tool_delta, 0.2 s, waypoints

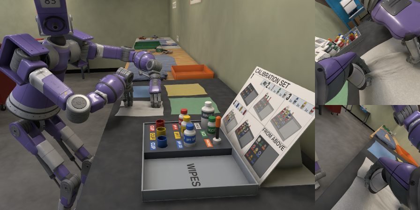R -187 466 1221, 0 100 0, -5 0 100, 3, tips 17 47 117, 20 60 123, 4 70 123, -13 70 122. L -36 467 1229, 0 100 0, -5 0 100, 14, tips 16 -37 121, 21 -65 123, 4 -69 123, -13 -72 122. Base. Camera 480, -1 36 93, 100 3 0

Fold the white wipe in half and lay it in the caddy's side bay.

R500500502500500500511t498490505i501500501m500499501r500494500 L500501501500500500540t499525504i500482502m500484502r500492500 B500500500
